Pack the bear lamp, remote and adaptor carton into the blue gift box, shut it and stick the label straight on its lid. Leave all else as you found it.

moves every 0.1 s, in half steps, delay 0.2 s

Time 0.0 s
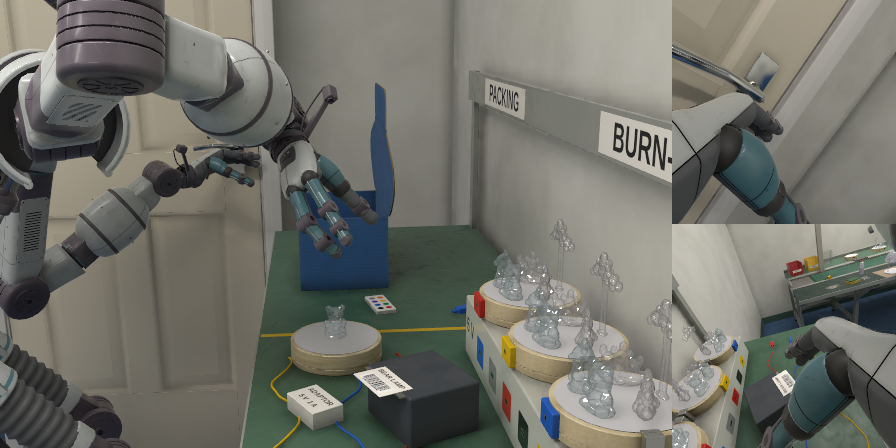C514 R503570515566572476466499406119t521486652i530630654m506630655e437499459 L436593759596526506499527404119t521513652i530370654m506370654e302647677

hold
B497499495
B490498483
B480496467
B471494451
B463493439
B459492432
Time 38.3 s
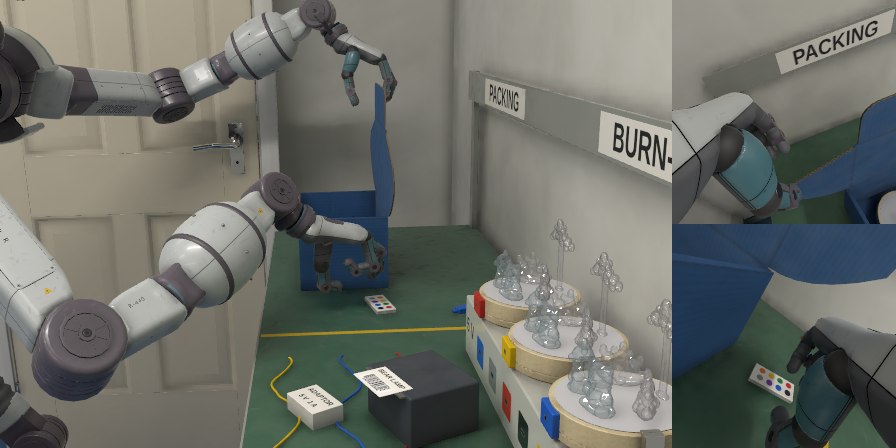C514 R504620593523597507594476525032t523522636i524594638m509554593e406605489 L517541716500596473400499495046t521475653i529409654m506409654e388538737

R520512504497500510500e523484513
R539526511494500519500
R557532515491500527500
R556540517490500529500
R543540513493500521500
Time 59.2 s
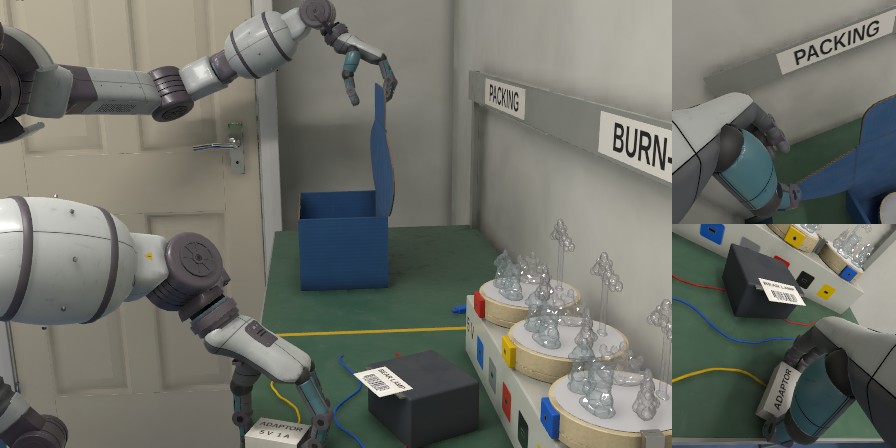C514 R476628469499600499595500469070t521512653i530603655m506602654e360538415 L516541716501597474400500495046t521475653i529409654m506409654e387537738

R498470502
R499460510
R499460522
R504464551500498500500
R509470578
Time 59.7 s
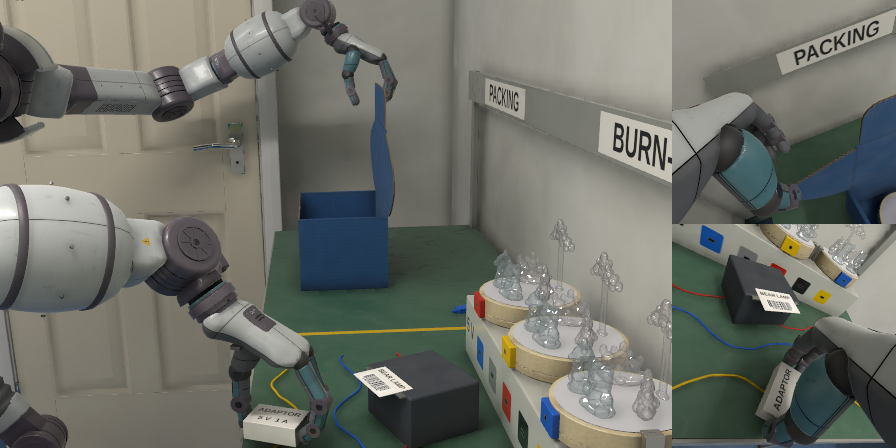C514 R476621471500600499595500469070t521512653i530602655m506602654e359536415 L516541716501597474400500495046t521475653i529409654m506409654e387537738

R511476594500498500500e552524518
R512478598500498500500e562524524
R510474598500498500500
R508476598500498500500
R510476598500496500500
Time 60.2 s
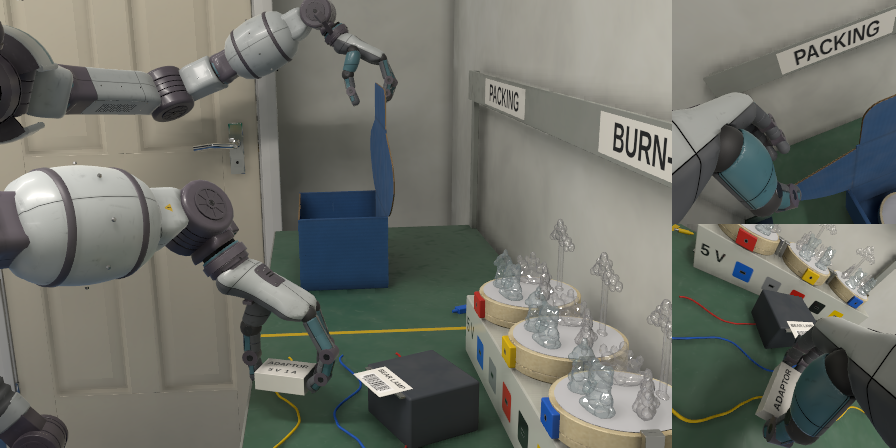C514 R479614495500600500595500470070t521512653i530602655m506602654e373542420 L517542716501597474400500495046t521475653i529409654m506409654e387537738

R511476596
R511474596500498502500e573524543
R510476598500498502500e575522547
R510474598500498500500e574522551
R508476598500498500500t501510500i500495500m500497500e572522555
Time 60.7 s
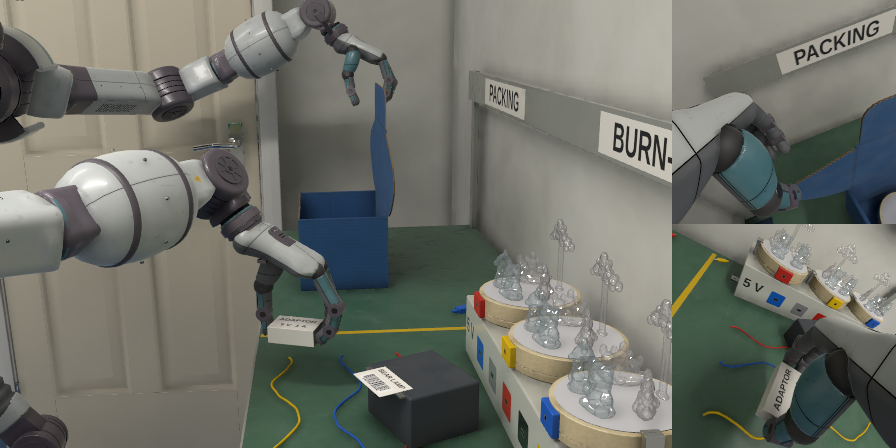C514 R481608520500600499596500472070t521512653i530602655m506602654e391550431 L516541716501597474400500495046t521475653i529409654m506409654e387537738

R509476596500498500500e571520559
R511476596500496500500e571518565
R510476598e570516569
R510474598e570512573
R511476596500498500500e568510575
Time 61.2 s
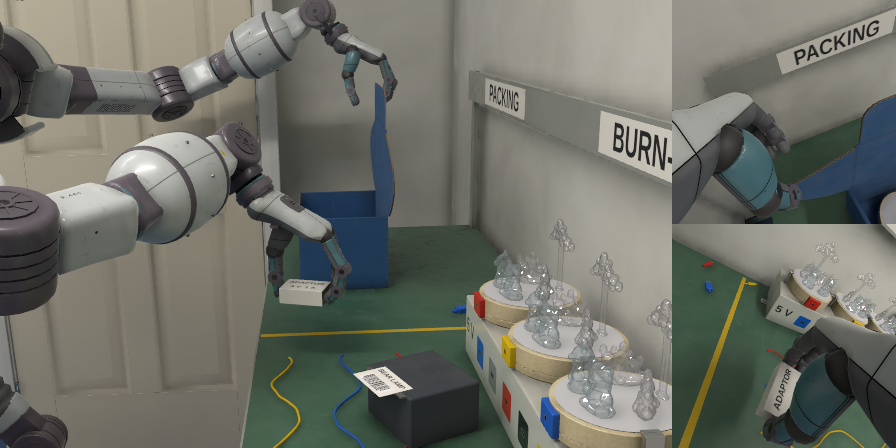C514 R484601546500600499597500475070t522513654i530603655m506603655e410555447 L516541716501597474400500495046t521475653i529409654m506409654e387537738

R511474596e563506576
R508474598500498500500e561504580
R510474598502498500500e558500584
R508478598500496500500e553502581
R511474596e550498587
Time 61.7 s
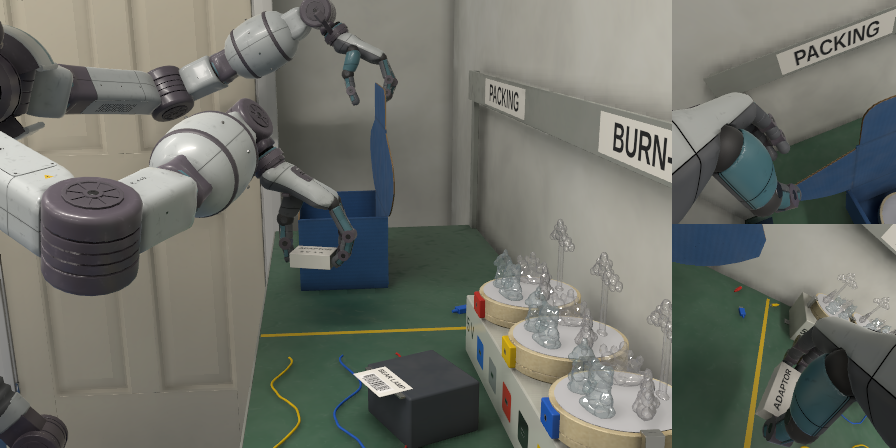C514 R486595571500600500597500476070t522513654i530603655m506603655e427557468 L516542716501597474400500495046t521475653i529409654m506409654e387537738

R511474596500498500500e548494588
R509478596502498500500e542494588
R508478598e538492589
R508478598500498498500e535490591
R508482598500496500500e531490592
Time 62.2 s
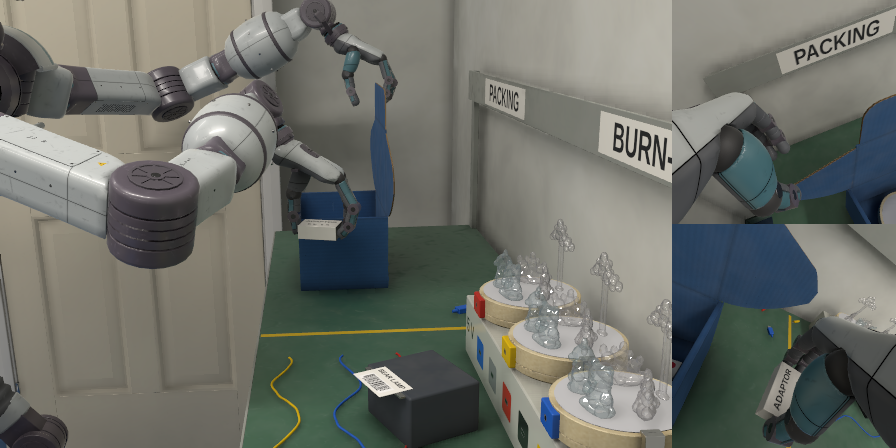C514 R489588597499600500598501478070t522513654i530603655m506603655e439555492 L516541716501597474400500495046t521475653i529409654m506409654e387537738

R508484600500496500500e527488594
R508484600e521488593
R506490599500496498500e522470587
R504492599e520456581
R506492599502496498500e516462585
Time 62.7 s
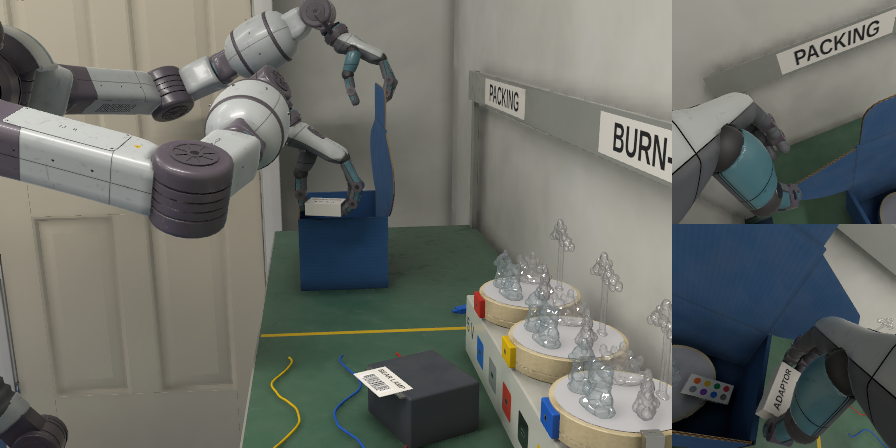C514 R491584623499600499598501481070t522513654i530603655m506603655e446551516 L516542716501597474400500495046t521475653i529409654m506409654e387537738

R504494599502496500500e507480590
R504498599502496500500e501490593
R504500599502496498500e497490594
R504502599500496498500e497472590
R502502597500496498500e500438585
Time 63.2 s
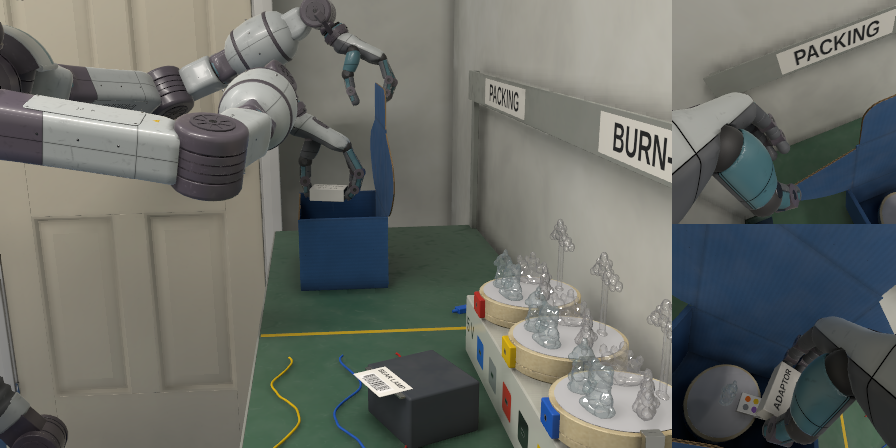C514 R492583650499600499599501484070t522513654i530603655m506603655e448544541 L516541716501597474400500495046t521475653i529409654m506409654e387537738

R503500593502496498500e499416578
R503498577502496498500e494428566
R503498557e492460553
R503500529
R501500508
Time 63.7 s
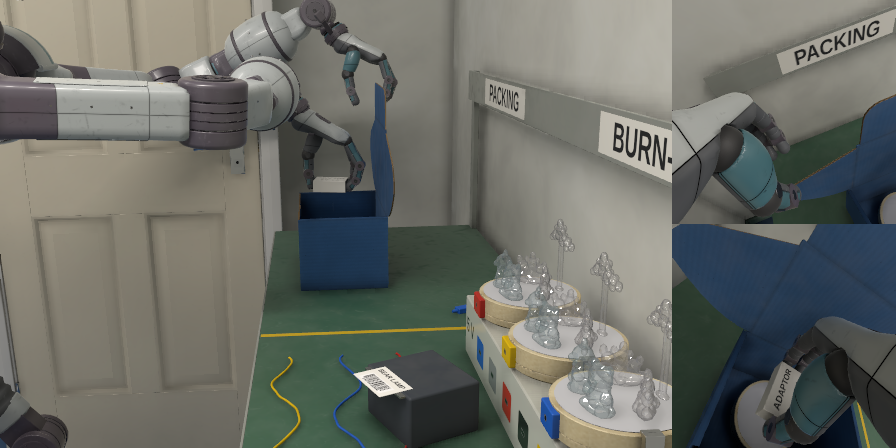C514 R493584672500600499599500487070t522513654i530603655m506603655e446529561 L516542716501597474400500495046t521475653i529409654m506409654e387537738

hold
hold
R506522501500498500500
R512548501500496500500
R510572499500496500500
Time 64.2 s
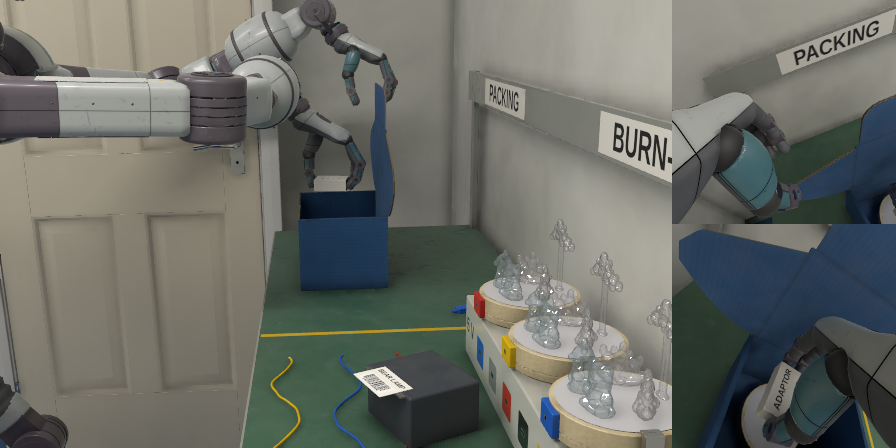C514 R494585673500600499599500488070t522513654i530603655m506603655e446530562 L516541716501597474400500495046t521475653i529409654m506409654e387537738

R506584499500498500500e496540502
R502590498e494542503
R500588500e491544505
R500578500e489550505
R500568500e486564502
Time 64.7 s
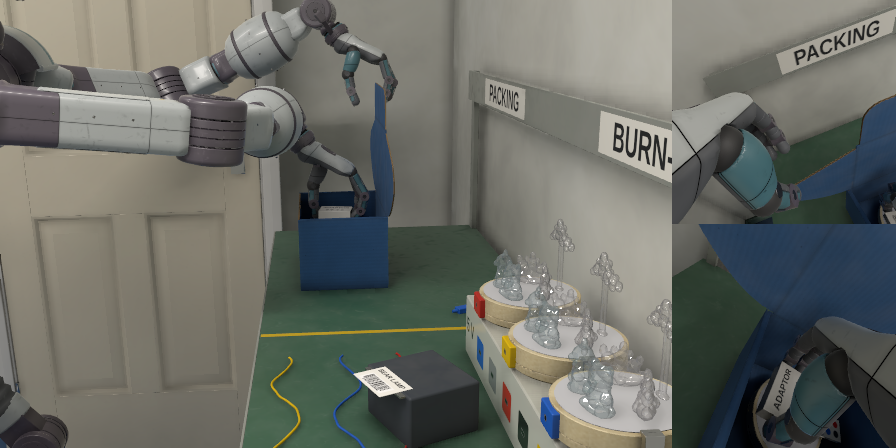C514 R495606672500600499599500490070t522513654i530603655m506603655e444541562 L517541716501597474400500495046t521475653i529409654m506409654e387537738

R500552500e488554503
R498538500
R500516500
hold
R500506500
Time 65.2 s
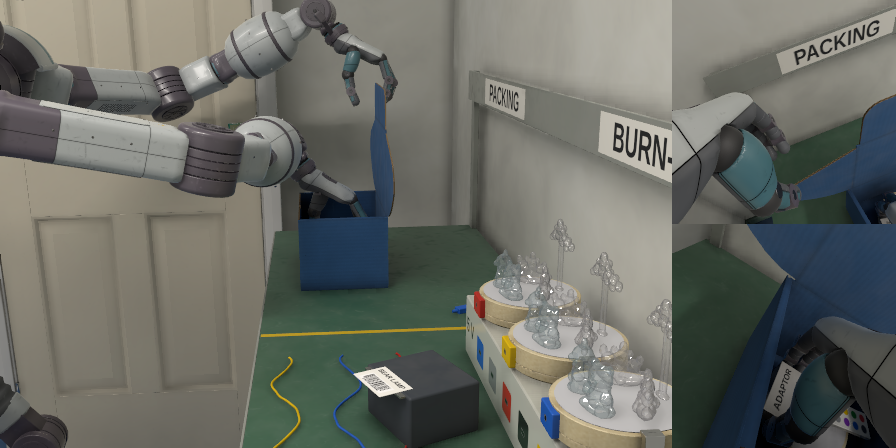C514 R495618673500600499599500490070t522513654i530603655m506603654e442551563 L516541716501597474400500495046t521475653i529409654m506409654e387537738

hold
Rt500507500i500496500m500497500
Rt500502500i500499500m500499500
R500504500t500499500i500501500m500501500
R500502500
Ri500501500m500501500
R500500500t500499500i500501500m500502500
R500494500t500497500i500503500m500504500
R500472500t500493500i500506500m500509501
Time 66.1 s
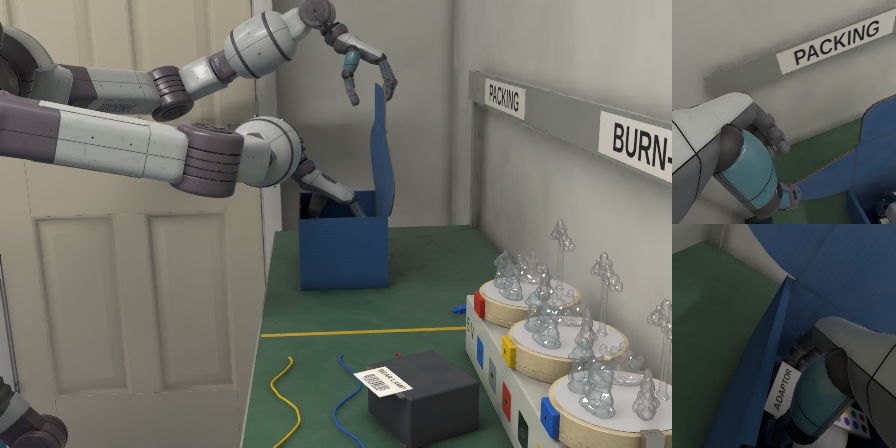C514 R495618673500600499599500490074t522510654i530605655m506604654e442551563 L516541716501597474400500495046t521475653i529409654m506409654e387537738

R500446500t500495500m500507501
R500420498m500503500e512458497
R500404500e512448497
R502394500e512442499
R498394500e510444499
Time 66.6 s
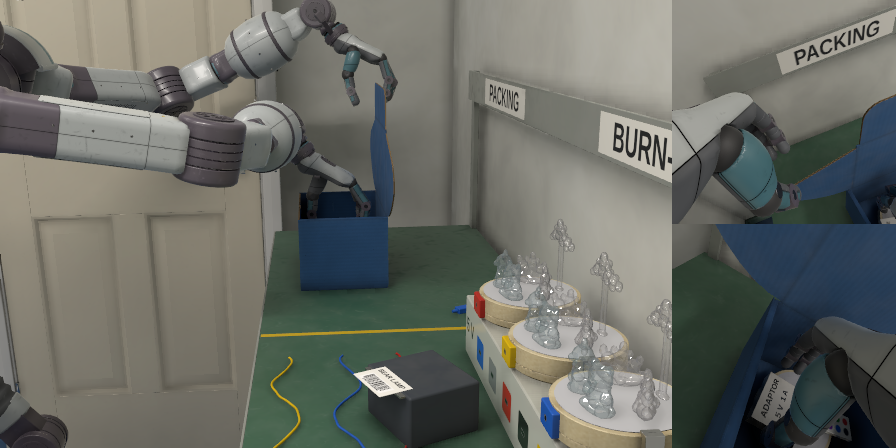C514 R495603673500600500599500489086t522505654i530611655m506611655e444543562 L516541716501597474400500495046t521475653i529409654m506409654e387537738

R488398499e508442499
R480406500e508422497
R468430500e507432495
R462456497
R474480499
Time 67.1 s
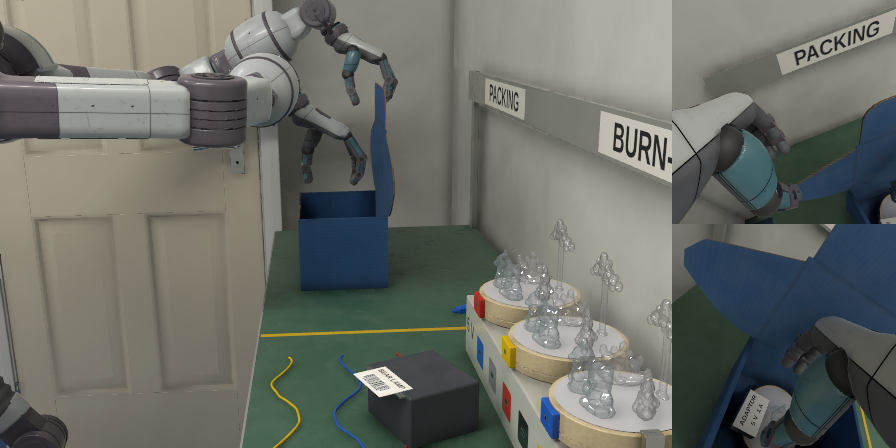C514 R491578672500600500599500489086t522505654i530611655m506611655e446526561 L516542716501597474400500495046t521475653i529409654m506409654e387537738

R492494499
hold
hold
hold
hold
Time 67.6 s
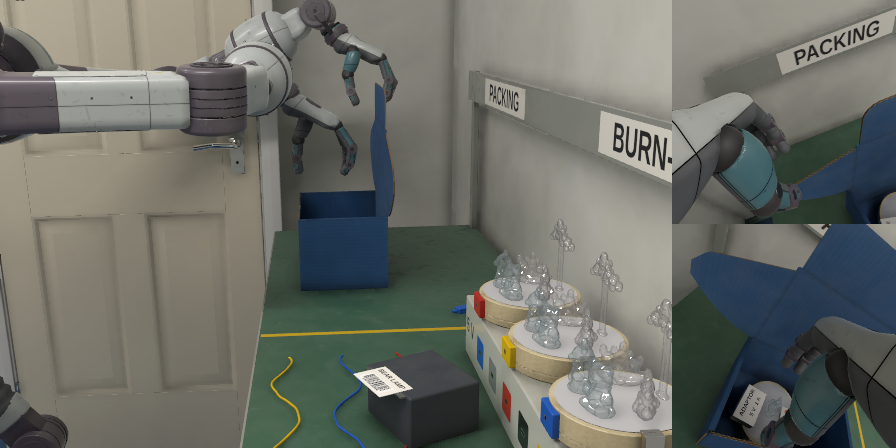C514 R488575672500600499599500489086t522505654i530611655m506611655e447525560 L517542716501597474400500495046t521475653i529409654m506409654e387537738

R503486476502498500500t500502500i500499500m500497500 L500506498t500496500i500503500m500503500
R508472449504496500500t500505500i500495500m500493500e514468437 L500512498t500495500i500505500m500505500
R514460421508496501500t500508500i500492500m500490500e518448403 L501516494500498500500t500497500i500501500m500501500
R516450405510496499500t500510500i500490500m500489500e516458387 L499516492t501489498i500506499m500502499
R516450397510494501500t500509500i500490500m500489500e511480378 L499522492t500499500i500501500m500501500
R518446397510494501500t500509500i500490500m500490500e504486382 L499522494t500496500i500504500m500503500
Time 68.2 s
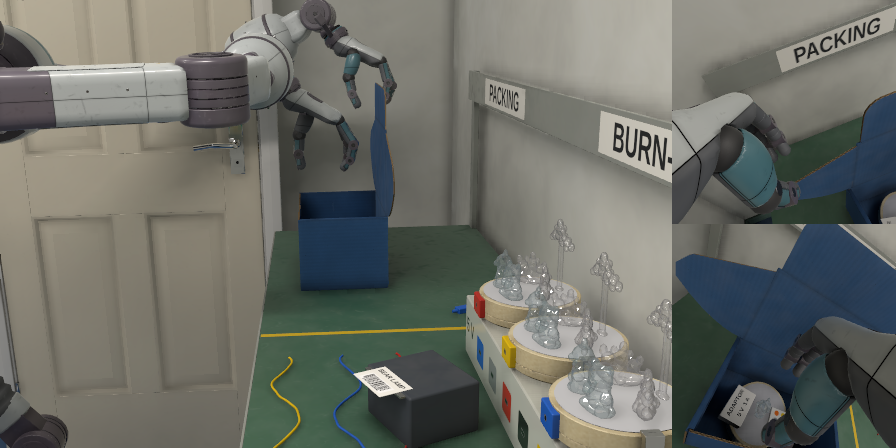C514 R490569661500600503600500492072t522511654i530604655m506603655e450518542 L517544716501596474400500494039t522471653i529412654m506412654e386538738

R518448397510494501500t500509500i500489500m500490500e498494383 L501526494t499504501i500499501m500500501
R518450397510494501500t500509500i500494500m500495500e493510388 L501528494m500500501
R522452398508494501500t500509500i500494500m500496500e487510390 L501524492
R529456397508494501500t500505499i500493499m500496499e482504395 L499526492
R539458398510494501500t499500500i500497500m500499500e477500394 L499524494
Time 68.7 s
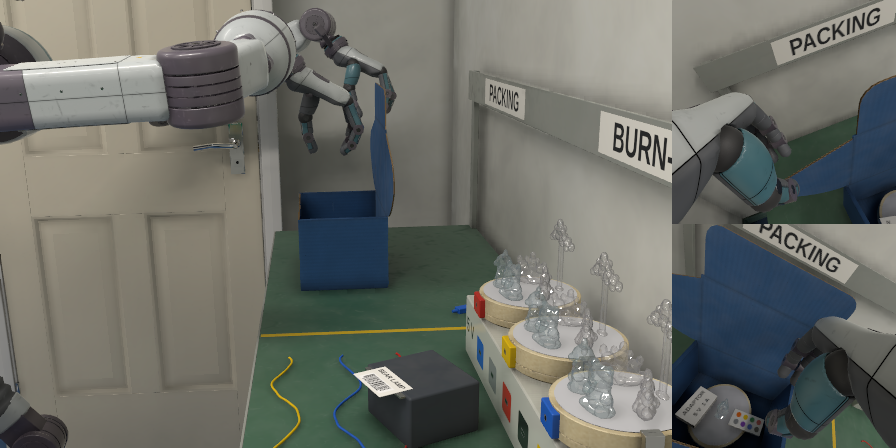C514 R495555632500599513600500498042t522527654i530589655m506588655e449518511 L516551714501597474400500494036t521470653i529415655m506413655e384541739

R550466403510494501500t499501500m500499500e475506406 L500522496m500500499
R567480413510496499500e477512423 L500518496
R580498425510496499500e481518441 L501522494
R588516438508496501500e486524462 L502522496
R586526452508496499500e491526477 L502516498
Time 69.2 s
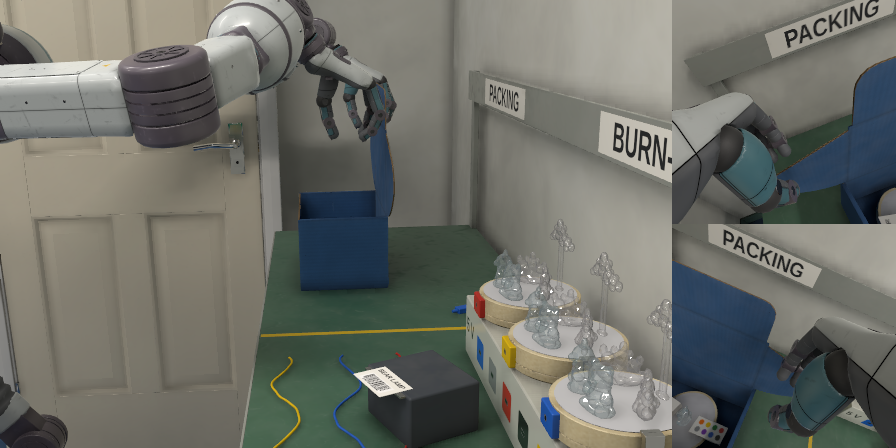C514 R507547610499598521600500502036t521529654i530586655m506586654e443520489 L516556712501597474400500494036t521470653i529415655m506414654e383543739

R559546477 L500518498
R529558497 L498518496
R509558511 L498516496
R503550512 L500512498
R499528508500500500500 L500506498
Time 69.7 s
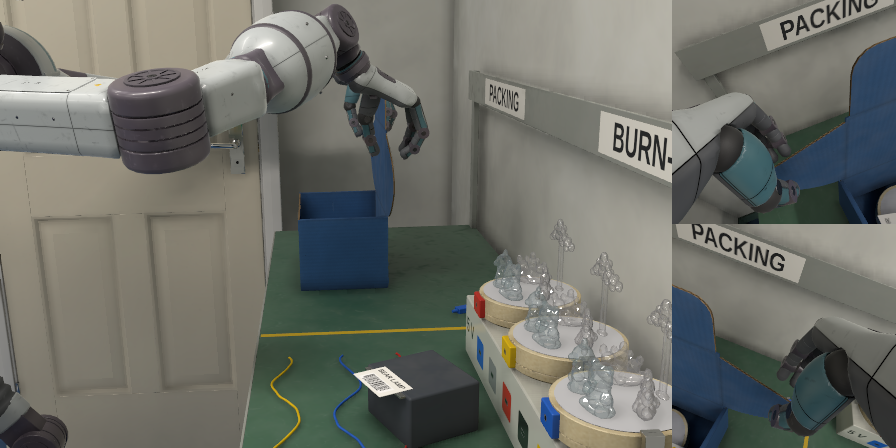C514 R523559603498597525600500505036t521529654i530586655m506586654e442528487 L516561711501597474400500494036t521470653i529415655m506413654e382545739

R500510504 L500502498
hold
hold
Rt500503500i500496500m500498500 Lt500498500i500503499m500501500
Rt500506500i500493500m500495500 Lt500495500i500506499m500504500
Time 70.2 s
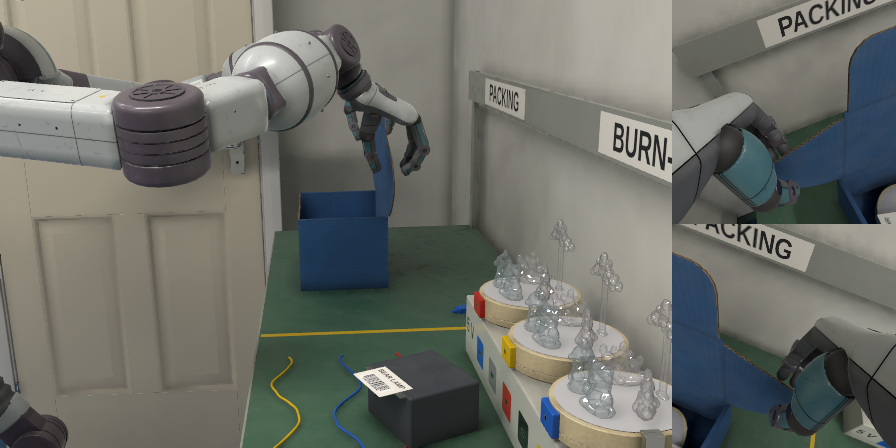C514 R523563604498597525600500505036t521529654i530586655m506586654e442530487 L516562711501596474400500494036t521470653i529415655m506413654e382545739

R498500500i500493499 Li500505500
Rt500505499i500493499m500495500 Lt500496500i500504500m500504500
Rt500505500i500494500m500495500 Lt500496500i500504500m500504500
Rm500495500 Lt500496500i500505500m500504500
Rt500504500i500495500m500495500 Lt500496500m500504500
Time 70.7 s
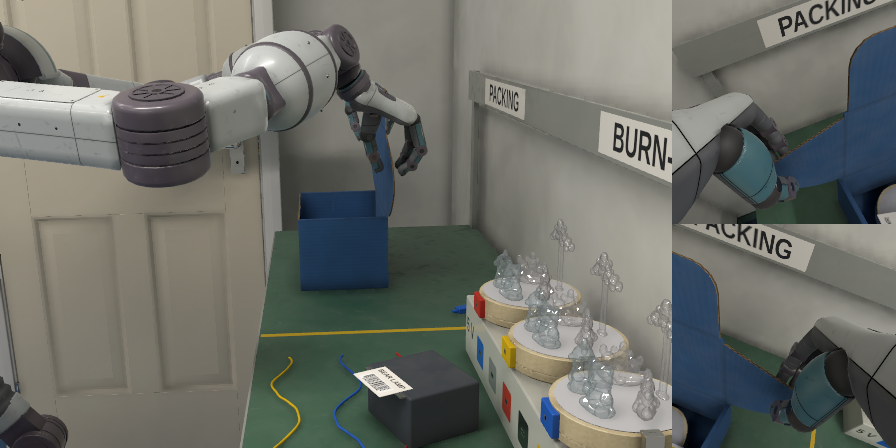C514 R523563604498597525600500505018t521538653i530575655m506578654e442530487 L516562711501596474400500494022t522463653i529422654m506420654e382545739

Rt500505500i500494500m500495500 Lt500496500i501504500m500504500
Rt500505500i500494500m500495500 Lt500496500i501505500m500504500
Rt500505500i500494500m500495500 Lt500496500i500505500m500504500
Rt500505500i500495500m500495500 Lt500496500i500505500m500504500
Rt500505500m500495500 Lt500496500i500505500m500504500
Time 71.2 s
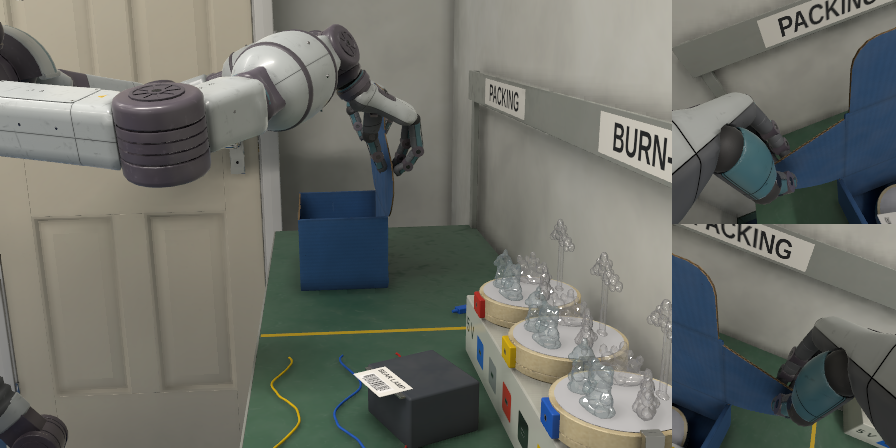C514 R523563604498597525600500505005t522544653i530567655m506571655e442530487 L516562711501596474400500494011t522458653i530429655m506425654e382545739

Rt500501500i500497499m500499500 Lt499496500i500506500m500504500
Rt501509497i500492497m500499499 Lt499496500i500501500m500505500
Rt502518493i499487494m500496497 Lt499500500m500505500
Rt502524491i499483493m501494497 Lt500501500m500505500
Rt502522491 L500500500t501494498i499506498m500500499
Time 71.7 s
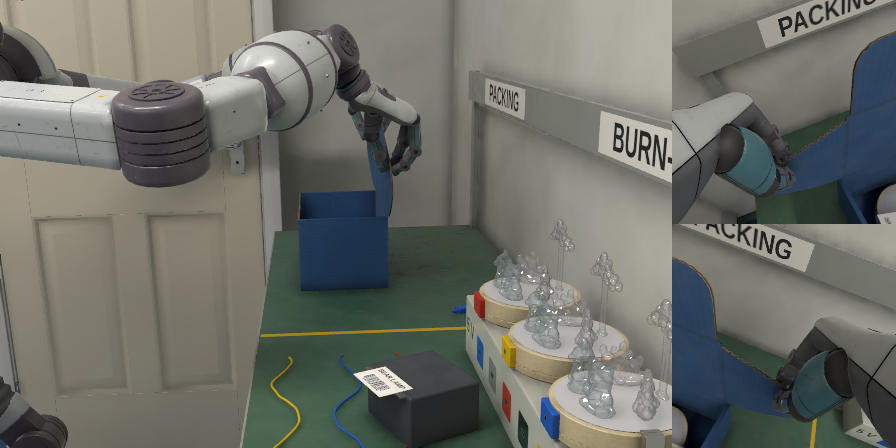C514 R523563604498597525600500505000t522547653i530565655m506567654e442530487 L516562711501596474400500494001t521454654i530432655m506432654e382545739

Rt502522491i499482493m500494497 Lt502484495i499511496m500502498
Lt502476491i499515494m501504497
Lt503477491i499516494m501506497
hold
L500498500
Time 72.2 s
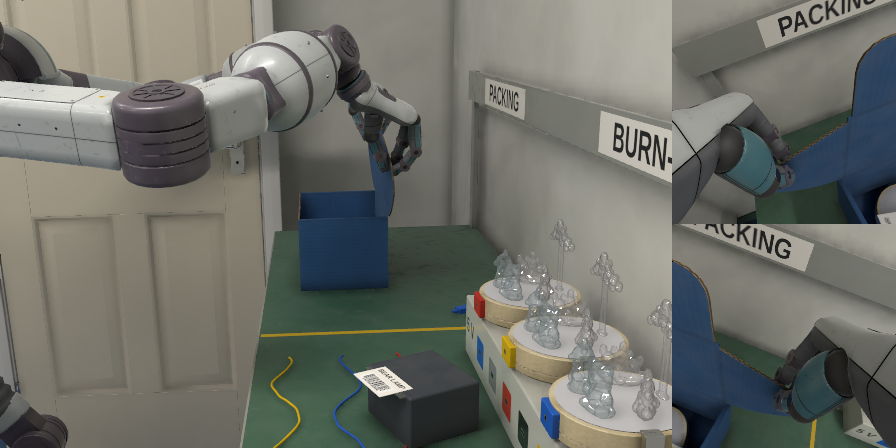C514 R523563604498597525600500505000t522547653i533564655m505566653e442530487 L517562711501596474400500494000t521452653i528435655m506433654e382545739

hold
R498500500
L502498498
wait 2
R498502500
hold
L500498498
R498502500
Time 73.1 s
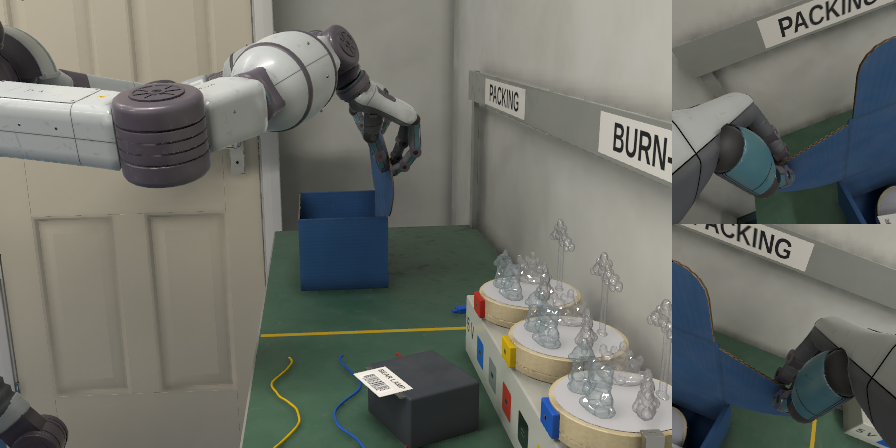C514 R522563604498597525600500505000t522547653i533564655m505566653e442530487 L517562710501596474400500494000t521452653i528435655m506433654e382545739

L502498498
R496502500500500500500 L500498498500498500500
R488502501502510500500e498496496 L488498497498488500500
R476502501504522500500e498496496 L476500497496478502500
R466502502506530503500 L468500494494470501500
R463502506506534503500t502524491i496483492m501495498 L465500492494466503500
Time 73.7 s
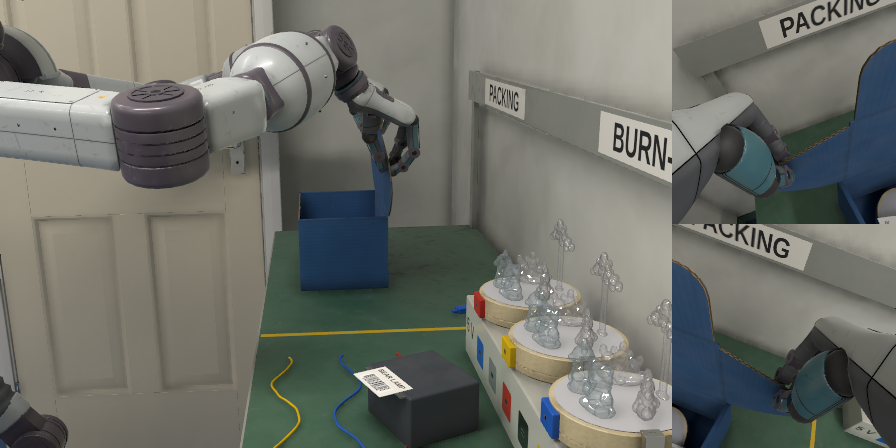C514 R520563603501596527600500497000t522547653i533564655m505566653e442529486 L515562710503596473401500486000t520452653i528435655m506433654e380545741

R463502510508534503500 L463500487492464503500
R462502512508534503500 L463502486492464503500
R462504514508534503500e508502519 L464504482490466503500
R460504517510534503500 L462502477490466503500
R459504523512534503500 L461504471488466503500
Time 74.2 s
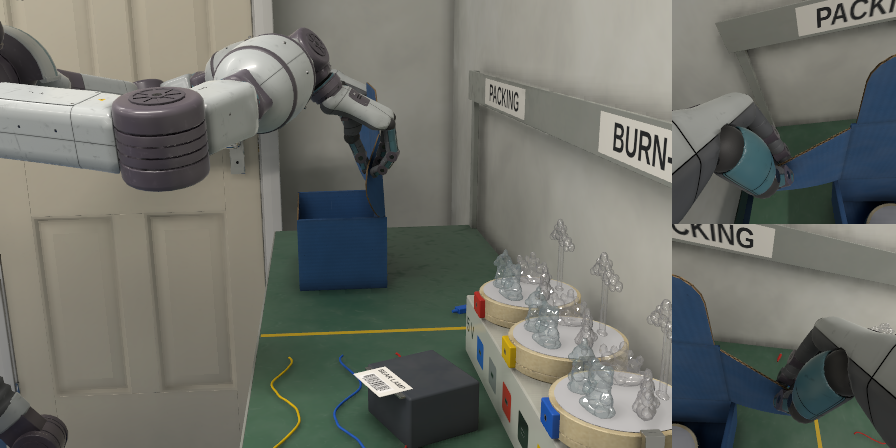C514 R512563604507594532595503469000t521547653i529565655m506566653e442531488 L507562708511595469409497459000t520452653i528435655m506433654e370544745

R458506529512534503500 L462504467486468500500i501517493
R457508535512530501500 L462506461486470500500
R459510541514526500500t504523491i500481492m500498499e509518539 L465508455484474498500m500503499
R464510546514520498500e508518537 L470508450485480494500
R470512551513512494500e508520537 L474508447487488492500
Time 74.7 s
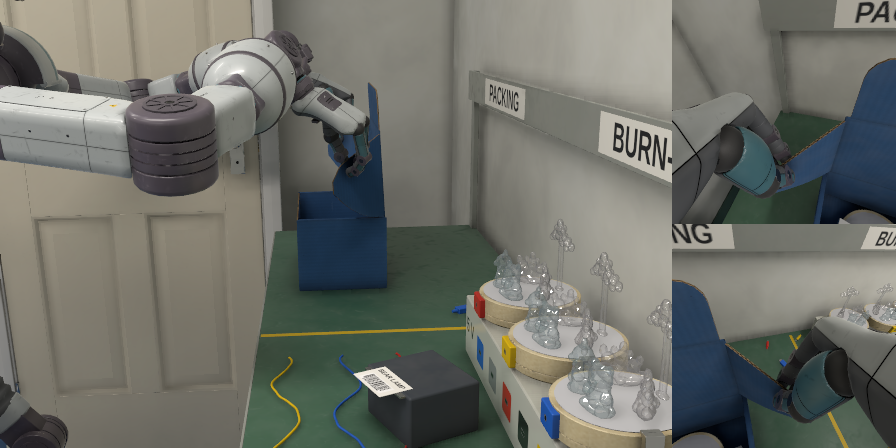C514 R502564611517591539582509443000t522547653i528566655m506563652e445535496 L498563701521591464425491434000t522452653i529433655m506436652e363544748

R475512553511506491500t502523491m500498499e508520537 L481508443487496490500t500477491m500502499
R481514558509500491500e508518537 L489508440489502489500
R489512559507496493500t497524491e507512539 L497506441493504491500e504506497
R495512556504494497500 L503506444t493476491i500522491
R499510538t491526490 L505504460
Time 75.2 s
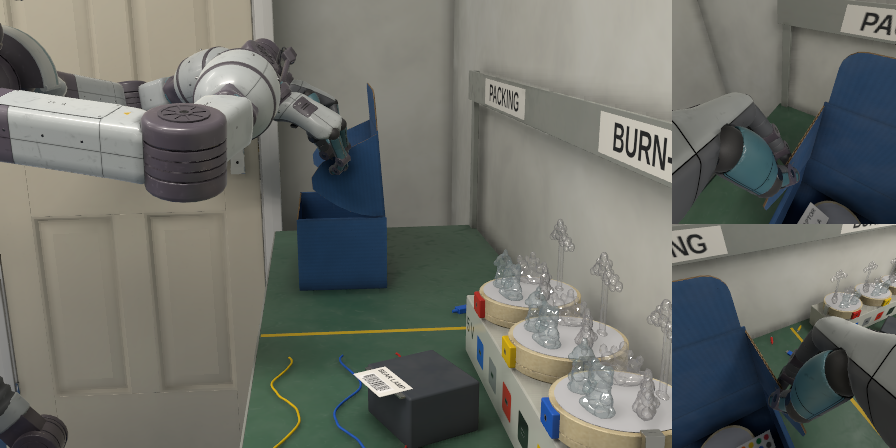C514 R496565623528585545576509436001t529544654i527570656m506561651e447539506 L493564688533585459432491428001t529455654i529429656m506438651e360545748

L505504476496508500500t487476490i501525490
Rt487526490
Rt486526490 Lt485477491i501527490
R497510512504492500500 L499504488494512499500
R486518514505494493500t484526490 L495516491495514491500
